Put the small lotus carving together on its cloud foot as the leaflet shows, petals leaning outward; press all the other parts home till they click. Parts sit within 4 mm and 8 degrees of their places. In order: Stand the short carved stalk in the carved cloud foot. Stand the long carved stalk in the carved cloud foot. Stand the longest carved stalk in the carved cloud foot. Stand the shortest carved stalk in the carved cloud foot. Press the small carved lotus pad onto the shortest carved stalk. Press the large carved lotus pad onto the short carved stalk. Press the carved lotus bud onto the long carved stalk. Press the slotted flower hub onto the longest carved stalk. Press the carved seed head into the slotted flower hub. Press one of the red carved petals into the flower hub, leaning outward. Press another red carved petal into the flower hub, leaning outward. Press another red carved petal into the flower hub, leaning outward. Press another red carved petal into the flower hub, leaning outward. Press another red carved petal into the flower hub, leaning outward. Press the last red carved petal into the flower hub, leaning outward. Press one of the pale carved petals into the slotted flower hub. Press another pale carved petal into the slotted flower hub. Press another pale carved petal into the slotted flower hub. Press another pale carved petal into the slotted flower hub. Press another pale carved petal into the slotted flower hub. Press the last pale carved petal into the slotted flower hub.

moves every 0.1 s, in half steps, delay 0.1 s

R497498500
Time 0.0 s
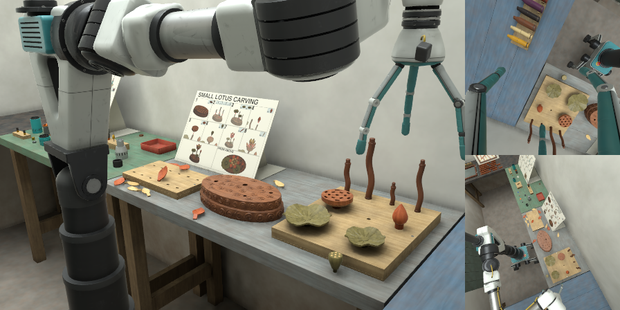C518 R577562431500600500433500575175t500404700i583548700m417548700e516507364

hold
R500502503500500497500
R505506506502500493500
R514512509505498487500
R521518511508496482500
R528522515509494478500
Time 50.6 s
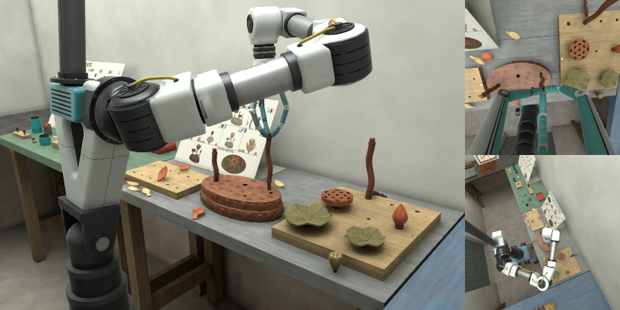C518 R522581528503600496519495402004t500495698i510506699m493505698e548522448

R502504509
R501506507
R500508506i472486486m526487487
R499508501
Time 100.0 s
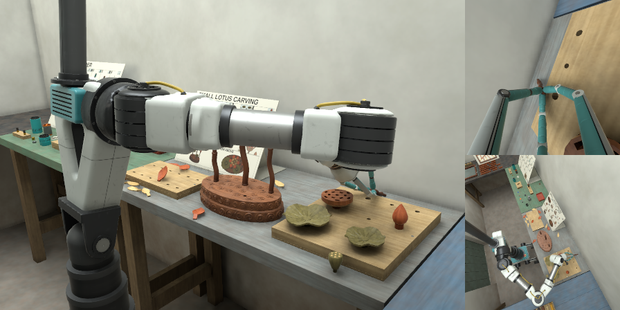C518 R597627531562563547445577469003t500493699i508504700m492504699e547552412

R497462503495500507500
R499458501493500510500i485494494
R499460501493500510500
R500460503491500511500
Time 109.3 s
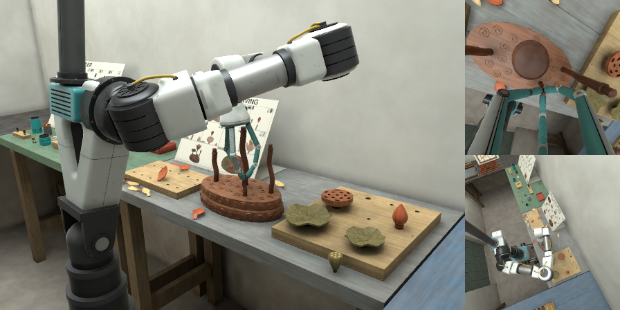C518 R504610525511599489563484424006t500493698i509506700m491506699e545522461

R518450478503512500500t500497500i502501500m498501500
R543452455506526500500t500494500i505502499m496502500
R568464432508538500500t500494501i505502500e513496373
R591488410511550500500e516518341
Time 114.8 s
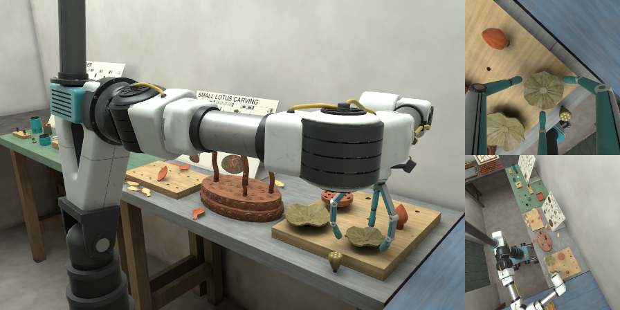C518 R570625462499600506444504417099t500443699i549528699m452528699e530546378

Rt500509500i492496500m507496500
Rt500501500i498499500m502499500
Rt500506500i492495500m509495500
Rt500503500i498499500m502499500
Rt500505500i496497500m504497500
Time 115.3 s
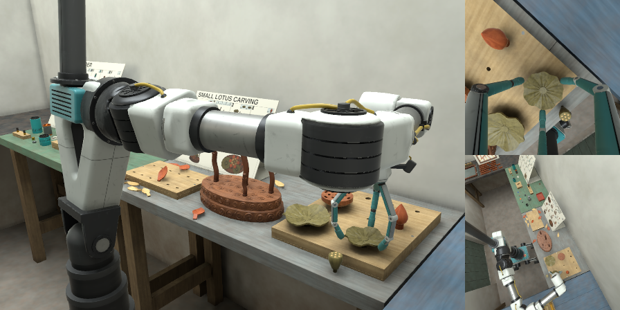C518 R570625462499600506444504417086t500450700i543525699m458525700e530546378

Rt500504500i494497500m506497500
Rt500511499i485491498m515491498
Rt500518497i476486496m524486496
Rt500519497i475486495m525485495
hold
R496494501
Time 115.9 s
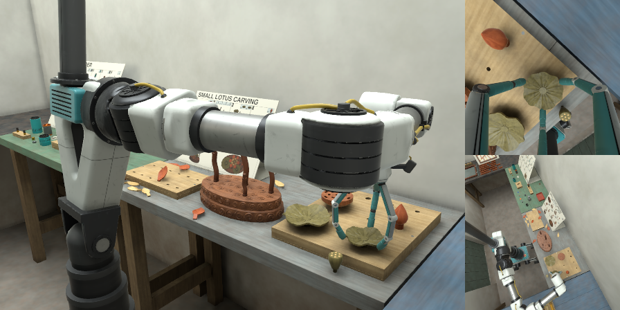C518 R570625462499600506444504417082t500452699i541524699m459525700e530546378

R496492501
R496486501i476486496
R496482501
R496478501
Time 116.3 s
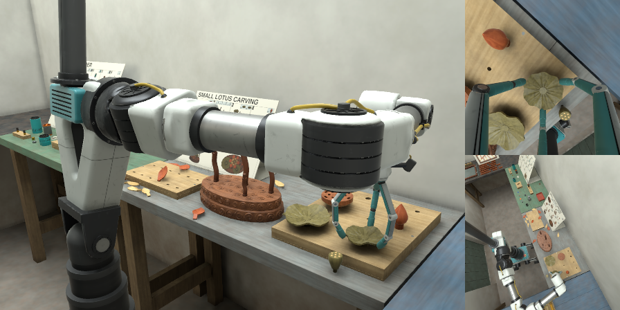C518 R570624462499600506444504417082t500452699i541524699m459524699e530545378

R496474501
R497474500
R497476500
R500480500
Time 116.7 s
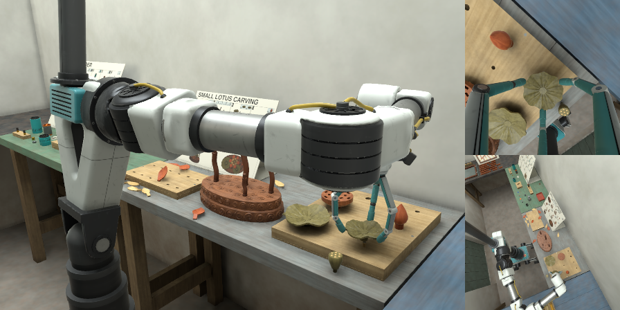C518 R570621462499600506445505417082t500452699i541524699m459525699e530545378

R499484501
hold
hold
hold
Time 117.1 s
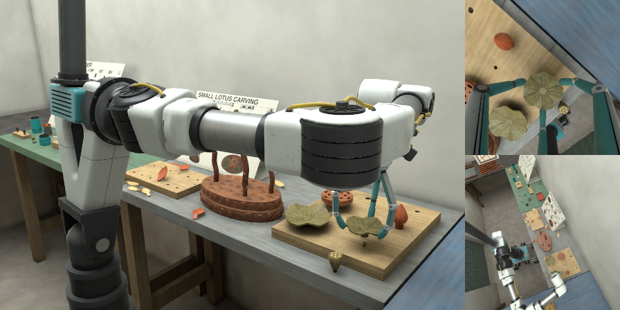C518 R570619462499600506444504417082t500452699i541524699m459525699e530545378

hold
R488490508
R475482517
R452468539e511486512
R427456559e518480522
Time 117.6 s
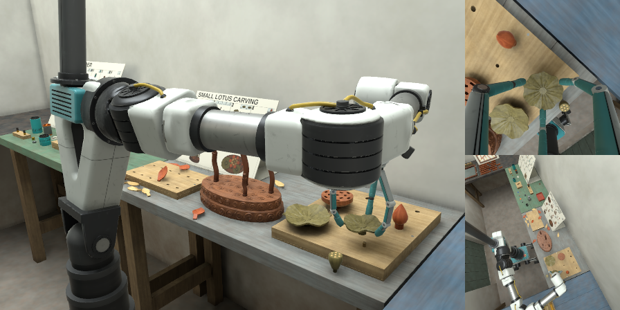C518 R568617463499600506444504417082t500452699i541524699m459525699e530545379

R405446580e528470536
R390444590e532466547
R384442596
R380440597501500501500i475487496
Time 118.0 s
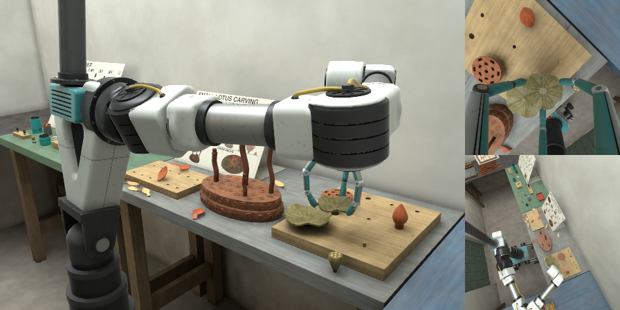C518 R554609476499600506444505417082t500452699i541524699m459525699e534540384

R379440599
R380440600e537446591
R380440600
R380442600
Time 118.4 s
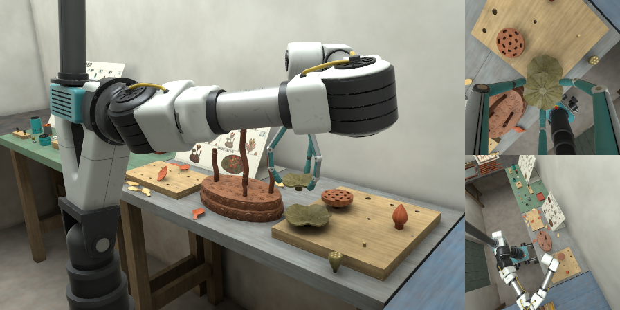C518 R535600493499600507444505417082t500453699i540525699m459524699e541533397

R379450599
R382464596e518444625
R392490589e512454617
R409516579
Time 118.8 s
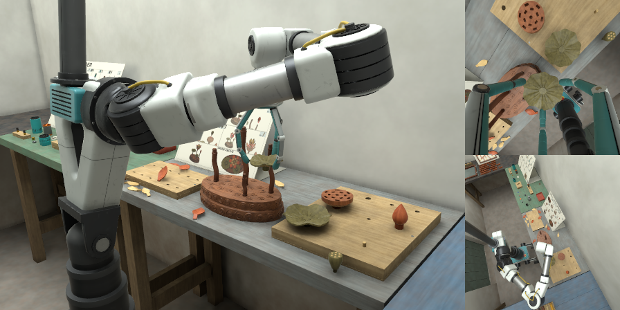C518 R516592509499600506444505417082t500452699i540525699m459524699e546522418

R435532563
R460534551
R476526542
R484518536
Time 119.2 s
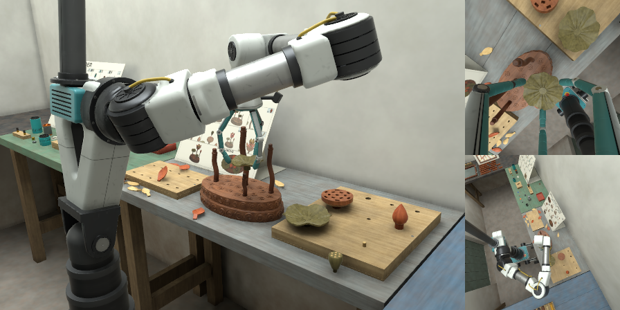C518 R506597519499600506444504417082t500452699i540525699m459524699e547518435

R489512529i477486496
R493506522
R495502513501500499500
hold
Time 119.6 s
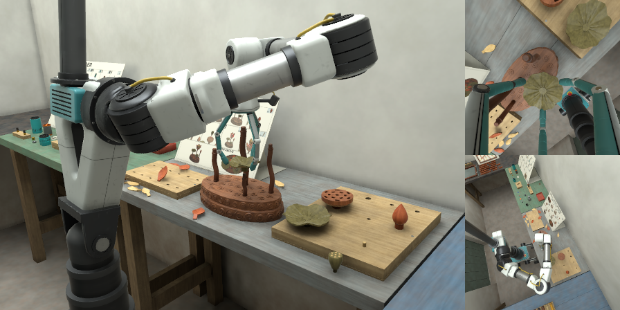C518 R504599524498600507444505417082t500452699i540525699m459524699e547518441

hold
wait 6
R497500500
R496504501
R496508501500498500500
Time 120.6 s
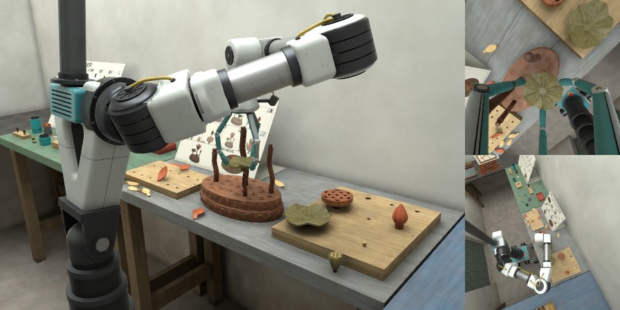C518 R504599524499600507444505417082t500452699i540525699m459524699e547518442

R496510501
R497510500
R497512500
R497512500
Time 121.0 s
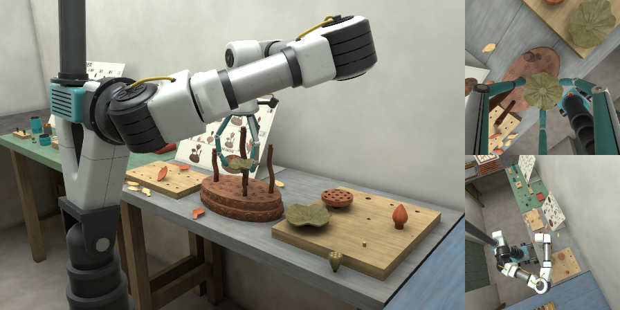C518 R504601524499600507445505416082t500452699i540525699m459524699e547519442

R497514500
R497514500
R497514500
R497514500
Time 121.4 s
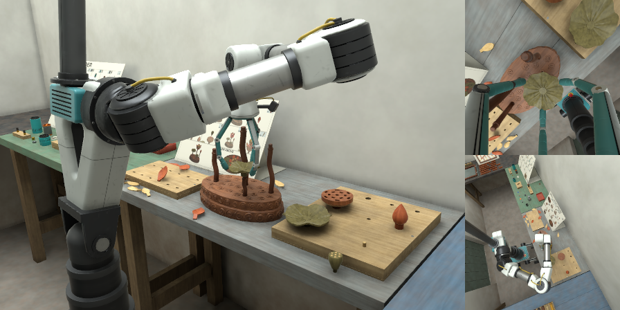C518 R504603524499600507445505417082t500452699i540525699m459524699e548520442

R497512500
R497512500
hold
hold
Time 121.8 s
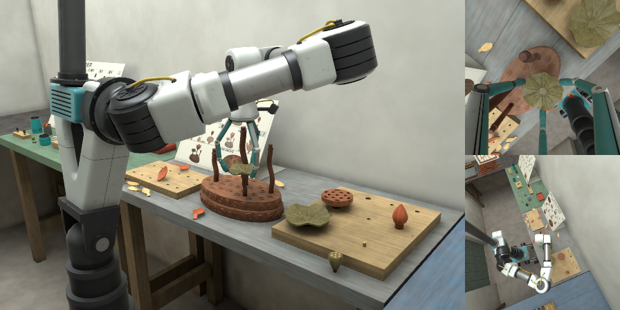C518 R504605524499600507445505417082t500452699i540524699m459524699e548521442

hold
R499506501t500510499i487492498m513491498
R497504500t500501500i499499500m501499500
R497496500t500499500i501500500m499500500
R497484500t500499500i501501500m499501500
R500454497500502500500t500498500i502501500m499501500
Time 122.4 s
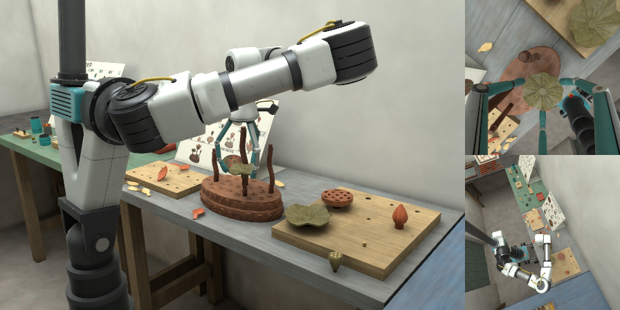C518 R504605524499600507445505417086t500450699i542525699m457525699e548521442

R505424493499504499500t500498500i502501500m498501500e491468478
R515396484497508500500t500493500i507504500m494503500e487460466
R525382474497512500500t500488500i511506500m489506500e483456455
R543394461494518500500t500484500i514508500m486508500e487468441
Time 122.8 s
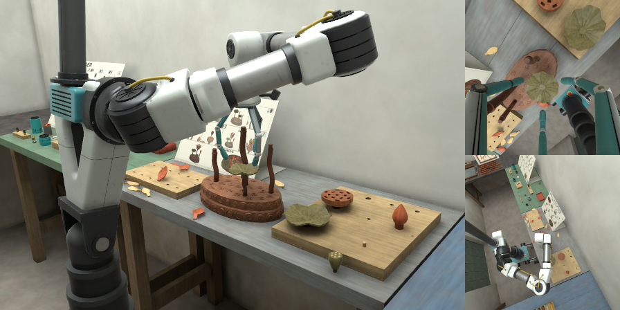C518 R507590522499600506442504419101t500443699i549529699m451529699e546515438

R560422447494524500500t500485500i514507500m486507500e490486427
R575476436492530500500
R583526431490534498500m496502500
R583570428490534498500
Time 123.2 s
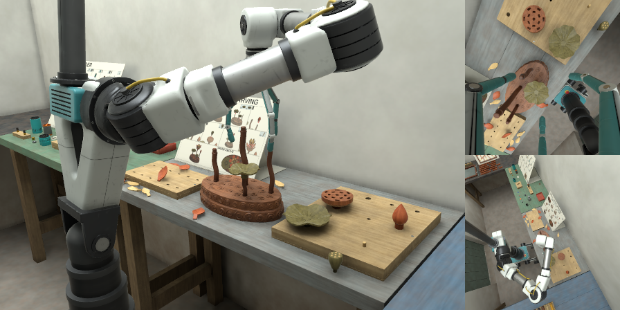C518 R516582514500600504432502427131t500428699i562536699m438536699e545513429

R582596430490534498500
R581608428492534497500e500558429
R579612432492534497500
R573608435490532495500
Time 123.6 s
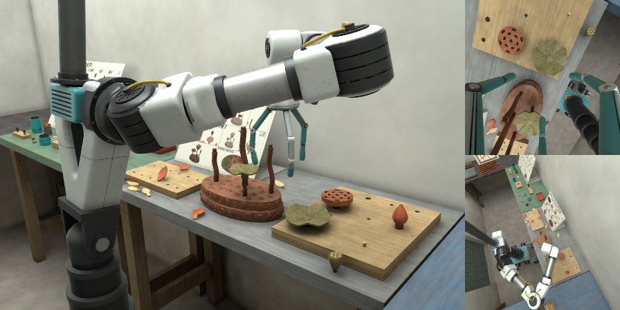C518 R530597502500600498419499441131t500428699i563536699m437536700e546522417

R565600443493528495500
R550580457494520497500
R532560470497514497500
R518538484
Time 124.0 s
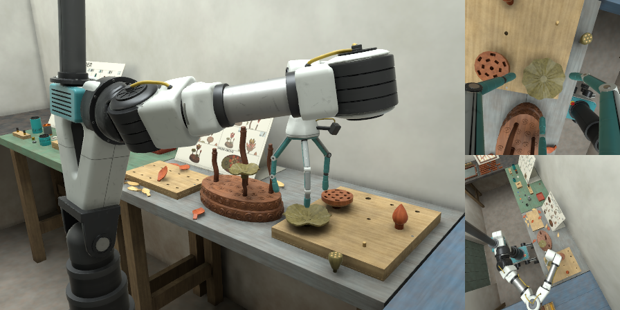C518 R541613493501600494411498454131t500428699i563536699m437536700e545530409

R505522493
R500510497
R497504500499500499500
hold
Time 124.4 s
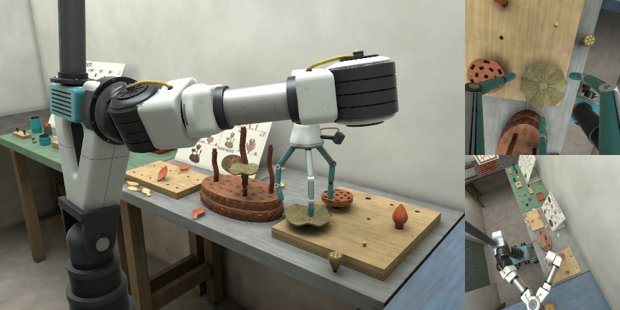C518 R542617491501600494410499456131t500428699i563536699m437536700e545532408

hold
R497498500
hold
R497502500
R496510498
R497520497
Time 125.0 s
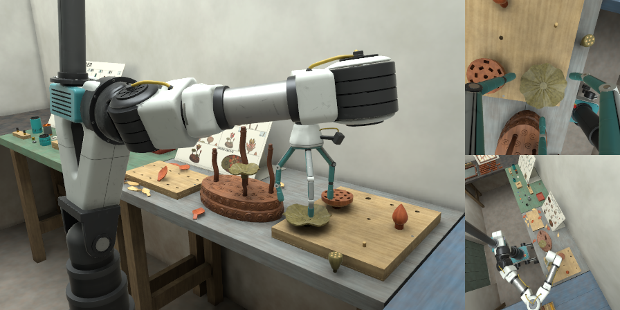C518 R542617491502600493410499456131t500428699i563536699m437536700e545532408

R497526497
R497528497
R499526499e500506494
R499520499e500506497
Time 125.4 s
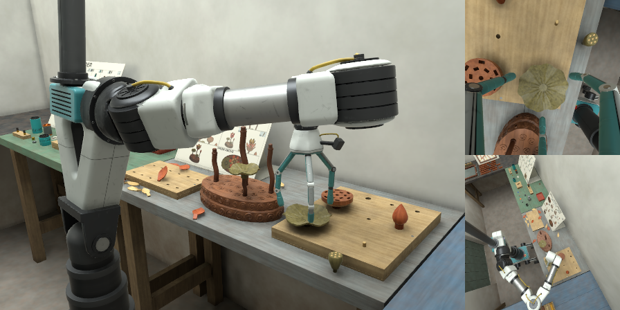C518 R542621491502600493410499456131t500428699i563536699m437536700e545534408

R499514499e499502493
R497508500
R497504500
hold
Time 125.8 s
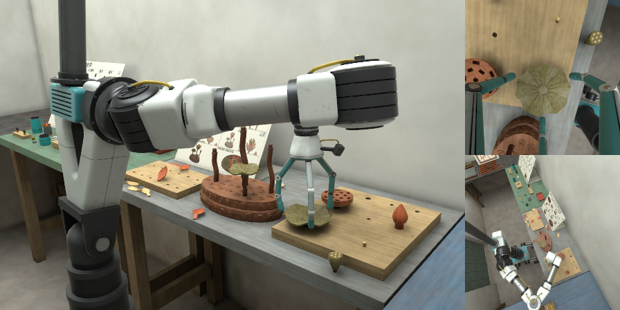C518 R543624491502600494410499456131t500428699i563536699m437536700e545534408

hold
hold
hold
Rt500507501i495497500m505497500
Ri490494500m510495500
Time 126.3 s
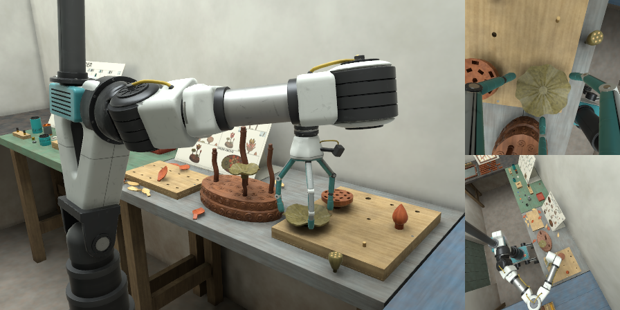C518 R543624491502600493410499456131t500428699i562536699m437536700e545534409

Rt500506500m509495500
Rt500504500i495497500
Ri494497501m505497501
Rt500510500i485492500m514492500
Rt500517500i477487500m522487500
Rt500518500i476486499m524486499
